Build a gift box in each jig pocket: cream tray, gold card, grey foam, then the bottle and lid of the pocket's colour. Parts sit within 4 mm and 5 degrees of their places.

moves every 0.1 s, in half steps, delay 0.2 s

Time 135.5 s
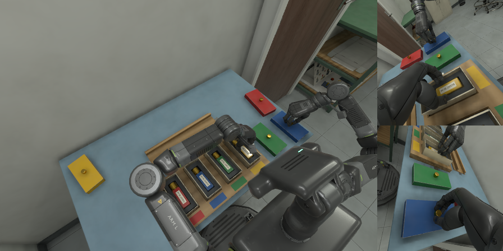C557 R622685370501600500400501491011t515532625i524558626m506558625r490541557l478541552e684666317 L558679335507599489420499441036t515479624i524428625m506428625r491460565l479462557e468637285

R495442495t501507498r500501500 L461470491502492501500i500499500m500501500
R488422492t501507498i499496498m500498499r500500501l501500501 L433470488502486501500t501496500i500501501m500501500r499500499l500499500
R469420485t501506499r500500502 L407476483502482501500i500503500m500503500r500500501l500499501e442488440
R450434478i500496499l500499502 L395488481502478501500t500497500i500501500m500502500r499500500l500499500e438494431
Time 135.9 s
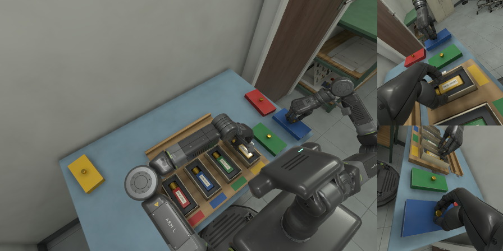C557 R621677369500600500400500491012t515532625i524558626m506558625r490542556l478541551e683666319 L552674335507599490422499437033t515477624i524428625m506429625r490460565l479461559e466635282

R428458468499500502500r500500502l500499502e493468525 L389496482501478502500t500499500i500502500r500500501l500500501e440500425
R414484460m501499499r500499502 L389498482501478502500t500498500l501500500e448504425
R403496454497500503500i499496499 L389498482501478502500t500497500i500503500m500501500r500500498l500500498e451508422
R399498451m500498499 L389498480501478502500t500501500i500501500r500499500l501500500e457508422
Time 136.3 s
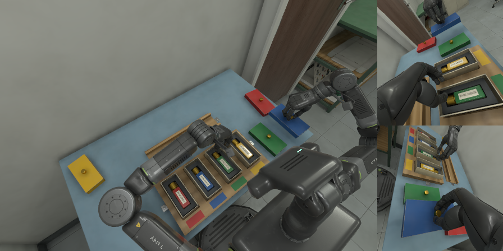C557 R609666364500600500400500491012t515531625i524558626m506558625r490542559l478540554e681659326 L530672331508599492433500426028t515474624i524430625m506431625r490460566l479461559e453634267

R400500450499500504500 L391498482501478502500r500500501l500500501e465506424
R400498448499500504500 L391496482501478502500r500500501
R401498446499500504500 L391498482501478502500
R399498445499500504500 L389498482501476502500
